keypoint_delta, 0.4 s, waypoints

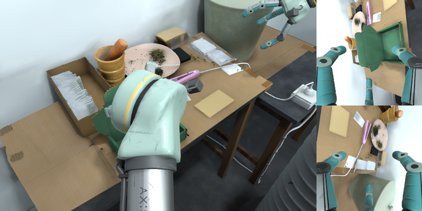R 319 396 729, -70 68 23, -24 -52 82, 120, tips 0 -67 147, 59 34 147, -59 34 147. L -41 364 367, -12 66 74, 73 56 -39, 119, tips 0 67 147, 59 -34 147, -59 -34 147. Base. Camera 619, -1 72 69, 100 2 0

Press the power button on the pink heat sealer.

R457522504513502520493503476t500508500i494497500m506497500 L476508489475499498528499506t500492500i493504500m507504500 B500500500
